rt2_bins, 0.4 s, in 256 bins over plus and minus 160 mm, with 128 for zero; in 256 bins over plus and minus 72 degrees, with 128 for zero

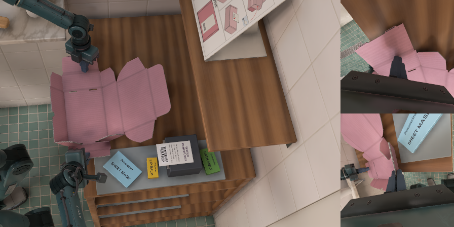R 384 -96 861, 43 48 -77, -21 -77 -60, 2. L 506 251 784, -5 -18 -98, 58 -81 12, 0. Base. Camera 316 -525 2156, 27 32 -91, 90 -43 11

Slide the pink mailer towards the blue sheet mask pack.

0 128 128 128 128 128 128 194 128 128 128 128 128 128 255 128 128 128
